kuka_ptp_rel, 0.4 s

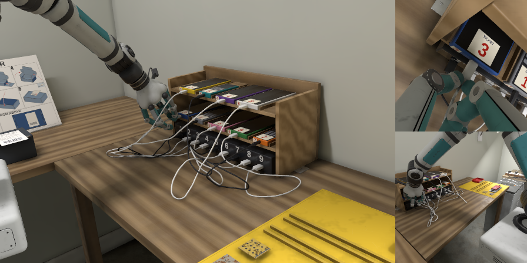R joints -31 25 103 140 -26 -18, 652 275 87, 56 1 -83, -12 -99 -9, 21, tips 0 -8 147, -20 7 93, 4 8 147, -23 31 146, -37 -12 146. Torso joints 549. Base. Camera 165 -794 459, 45 83 -34, 86 -50 -7

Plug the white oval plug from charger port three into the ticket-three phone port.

PTP_REL {A1 0.33, A2 0.69, A3 -0.94, A4 1.33, A5 0.35, A6 -1.56}
GRIP(19.9)
SET_thumb({thumb_x 0.0, thumb_y -4.4, thumb_z 2.8})
SET_middle({middle_x 7.8, middle_y 5.0, middle_z 4.5})
